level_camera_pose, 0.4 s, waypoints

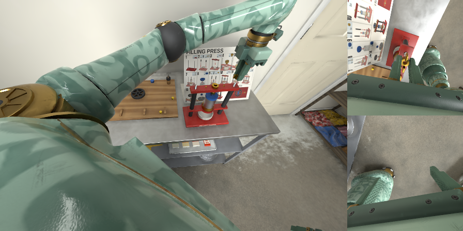R 526 636 -142, 0 100 0, 77 0 -64, 110. L 263 288 402, 0 100 -1, 18 -1 -98, 17. Base. Head 40 55. Camera 1358, 0 82 58, 100 0 0
R631659214500600500577500436110 L566572350500600499518499402017 B500500500 E500500

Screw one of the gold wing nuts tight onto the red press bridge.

L566573350500600499519499402007
